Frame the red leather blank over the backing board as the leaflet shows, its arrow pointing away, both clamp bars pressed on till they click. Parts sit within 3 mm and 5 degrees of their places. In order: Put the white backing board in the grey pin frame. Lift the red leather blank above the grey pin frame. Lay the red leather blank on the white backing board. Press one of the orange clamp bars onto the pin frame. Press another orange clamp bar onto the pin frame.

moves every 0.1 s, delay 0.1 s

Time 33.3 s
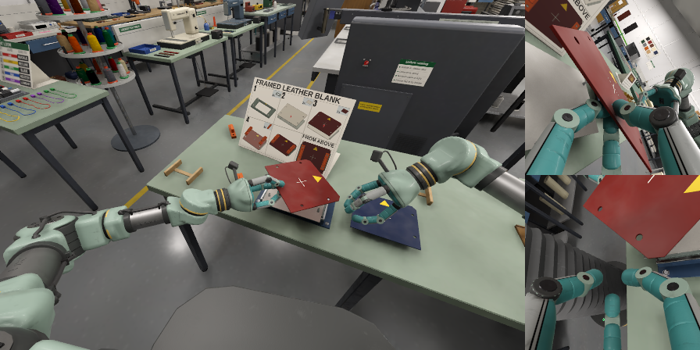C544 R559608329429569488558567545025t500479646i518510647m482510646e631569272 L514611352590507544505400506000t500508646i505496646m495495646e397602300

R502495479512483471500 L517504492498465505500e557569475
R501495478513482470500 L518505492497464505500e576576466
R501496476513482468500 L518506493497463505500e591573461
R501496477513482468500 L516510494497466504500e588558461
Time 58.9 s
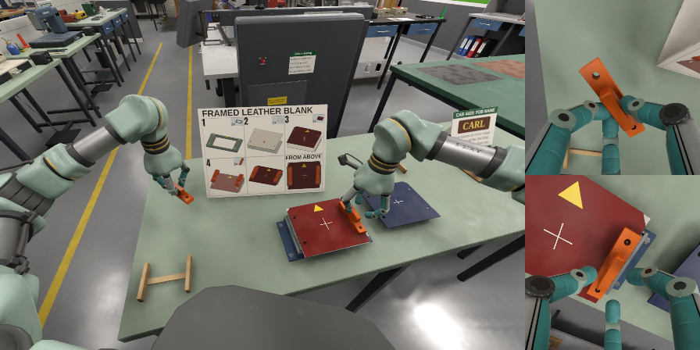C544 R568615340496600498597504522038t500473647i522513646m475515646e618553289 L440614350500600501565499576007t500518646i505493644m493493643e388573307

R501474499 L572491469500515498500
L577494478500516498500e552503537
L578495484501517498500e560506537
L579496486501517498500e566506535
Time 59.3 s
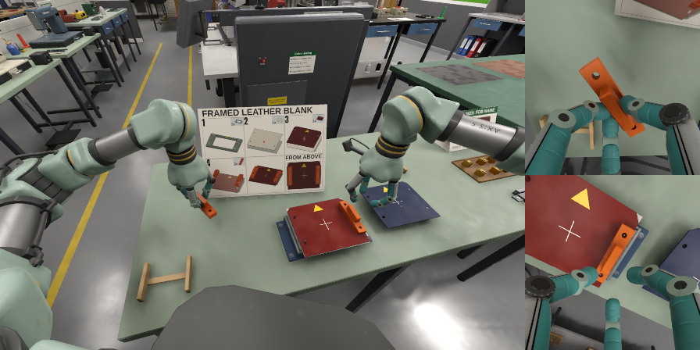C544 R568607341496600498597504522037t500473646i523513646m477514646e618549289 L460611340501600501575498566007t500518646i505493644m493493643e397572315

L578495487501518498500e568505531
L578495487501518498500e572503527
L578496487501518498500e573504522
L578496487502518498500e575505516
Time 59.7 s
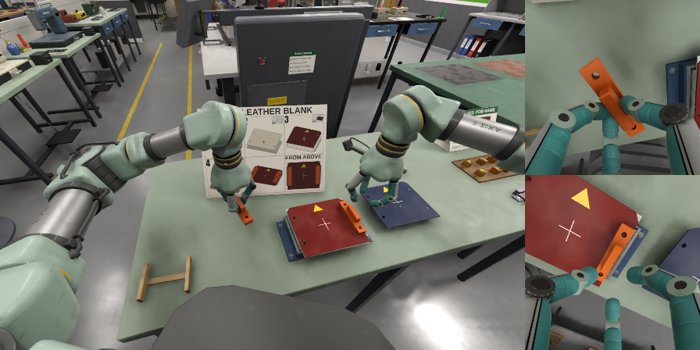C544 R568606340496600498597504522037t500473646i523513646m477514646e617549289 L487610336503600502587497549007t500518646i504493644m493493643e419573326

L575496487502517498500e574507510
L570495488502516498500e569505505
L559497489501513498500i484515486m514511489e557501502
L545500491501510499500e542499500
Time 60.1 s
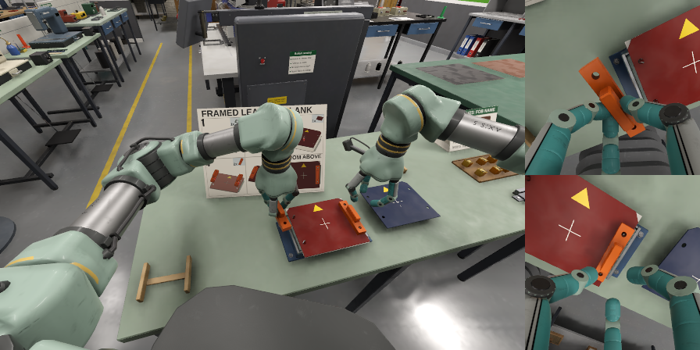C544 R568606340496600498597504522037t500473646i523513646m477514646e617549289 L513609332505600502595495530007t500518646i504493644m493493643e444574331

L528507494501507499500
L513515497
L503520498
L499520499
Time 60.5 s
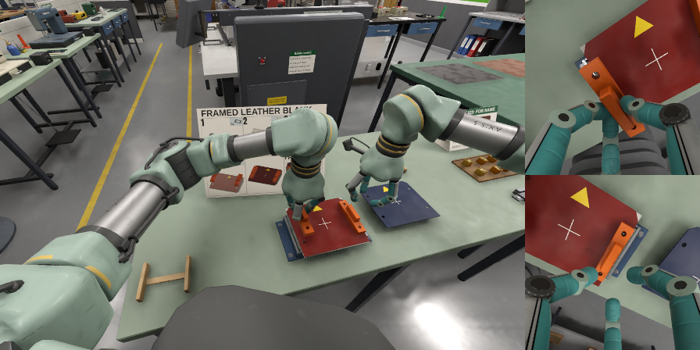C544 R568606340496600498597504522037t500473646i523513646m477514646e617549289 L525611330506600503598494520007t500518646i505493644m493493643e455574331

L498515499
hold
L499502499
hold
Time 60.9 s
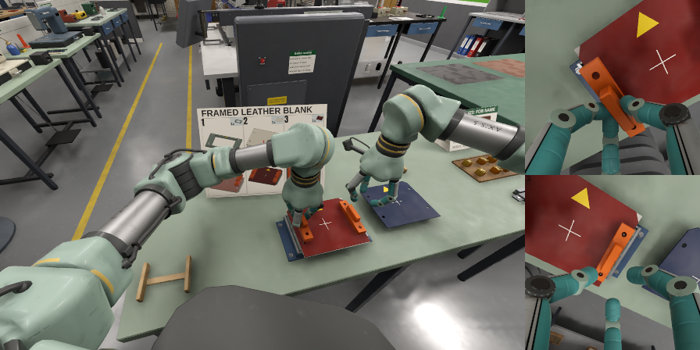C544 R568606340496600498597504522037t500473646i523513646m477514646e617549289 L526617330506600503598493520007t500518646i505493644m493493643e455580329

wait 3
R498498499 L497498499i484516485
hold
R497498499
hold
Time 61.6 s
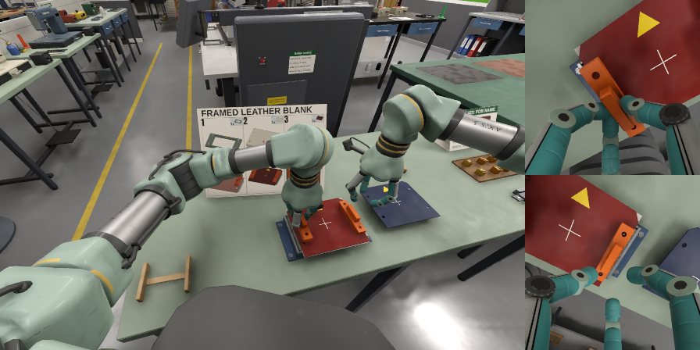C544 R568606340496600498597504522037t500473646i523513646m477514646e617549289 L525617330506600503598493520007t500518646i505493644m493493643e455580329

hold
R499499499
L499499499
L499502498499500499500
L499505497
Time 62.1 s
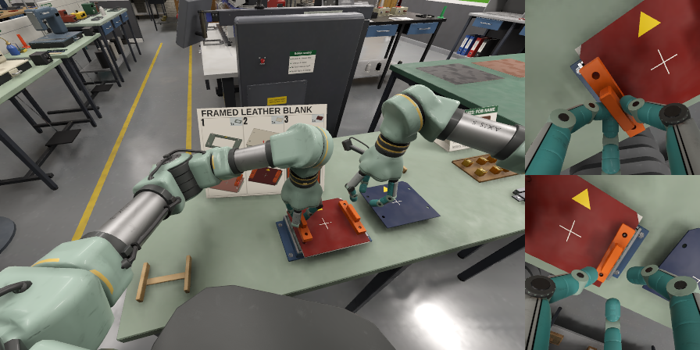C544 R568606340496600498597504522037t500473646i523513646m477514646e617549289 L525617330506600503598493520007t500518647i505493644m493493643e455580329

L499507498
L499507498
L499507499
L499507499
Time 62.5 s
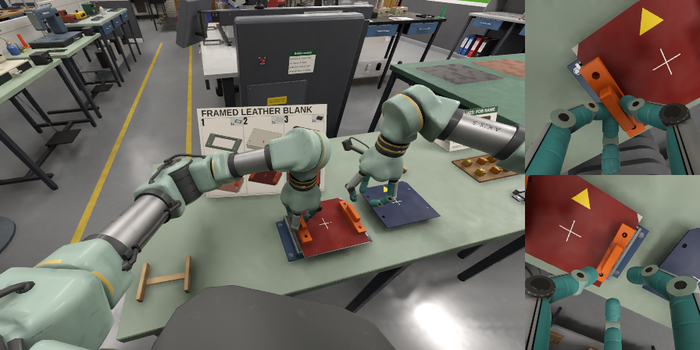C544 R568606340496600498597504522037t500473646i523513646m477514646e617549289 L525620330507600502598493520007t500518647i505493644m493493643e454583328

L499507499
L499508499
L499507498i485517485
L499507499
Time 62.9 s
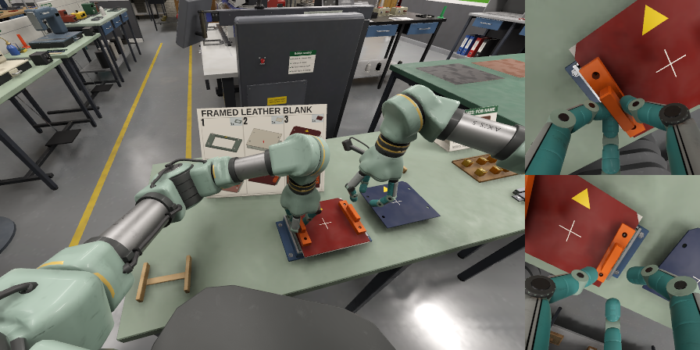C544 R568606340496600498597504522037t500473646i523513646m477514646e617549289 L525623330507600502598493520007t500518647i505493644m493493643e454585327

L499507499
L499508499
L498509499
L499510499
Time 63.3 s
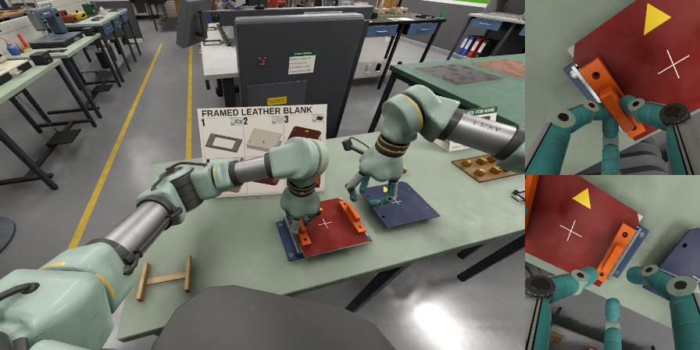C544 R568606340496600498597504522037t500473646i523513646m477514646e617549289 L525624330508600502598492520007t500518646i505493644m493493643e454587327

Li483514487
hold
hold
L499502499t500490496i491508494m507506496
L498504499t500501500i500501500m500501500
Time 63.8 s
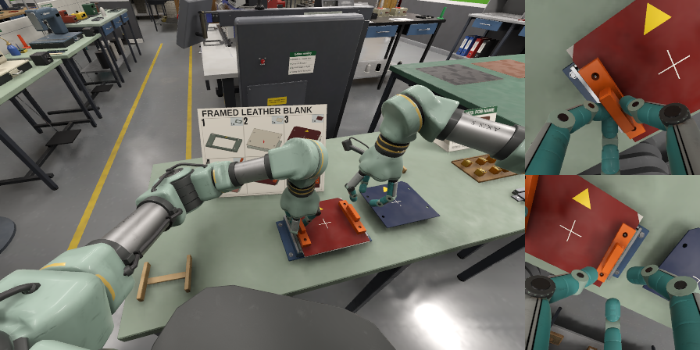C544 R568606341496600498597504522037t500473646i523513646m477514646e617549290 L526625331508600502598492520007t500517646i504493644m494493642e454588327

L498503499t500502500i501500500m499500500
L498502499t500503500i502499500m498499500
L499496498t500503500i504498500m498498500
L499490498t500507500i514494502m492496501
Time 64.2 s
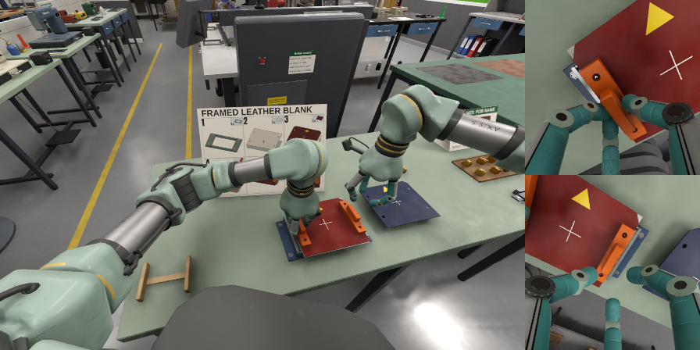C544 R568606340496600498597504522037t500473646i523513646m477514646e617549289 L525625330507600502598493520012t500520646i505492643m491492643e454588326

L499480498t500508500i519493502m489496502
L499471499t500505500i515495502m489496503
L499456500t500501500i508498501m492497502
L499444500i503500501
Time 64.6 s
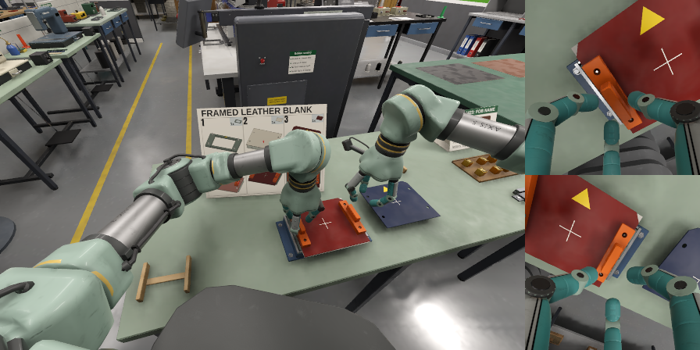C544 R568606340496600498597504522037t500473646i523513646m477514646e617549289 L525619330507600502598493520035t500528647i522486646m481488645e454583328

L500436500m497499501e505446511
L500437499499500500500
L500447499
L499460499
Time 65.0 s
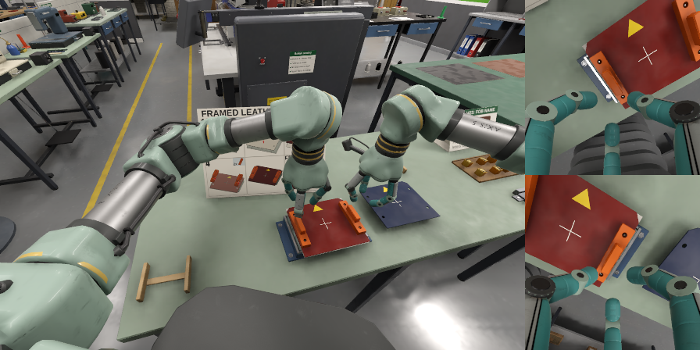C544 R568606340496600498597504522037t500473646i523513646m477514646e617549289 L525599330507600502598493520038t500527647i524486646m477486646e455565332

L499477499
hold
hold
hold
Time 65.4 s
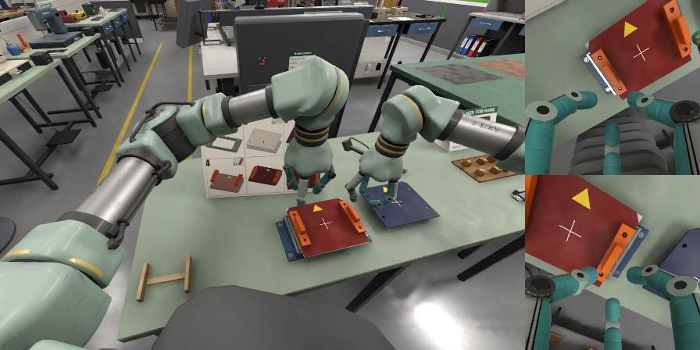C544 R568607340496600498597504522037t500473646i523513646m477514646e617549289 L525591330507600501598493520038t500527647i524486646m477486647e455556333

hold
hold
hold
hold
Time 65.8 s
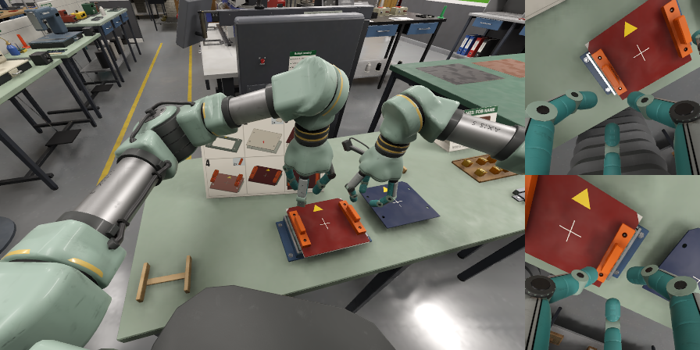C544 R568607340496600498597504522037t500473646i523513646m477514646e617549289 L525591330507600501598493520038t500527647i524486646m477486647e455556333

hold
hold
hold
hold
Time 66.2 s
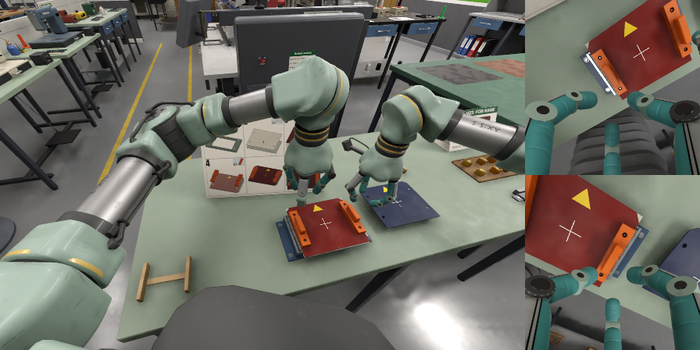C544 R568607340496600498597504522037t500473646i523513646m477514646e617549289 L525591330507600501598493520038t500527647i524486646m477486647e455556333

done
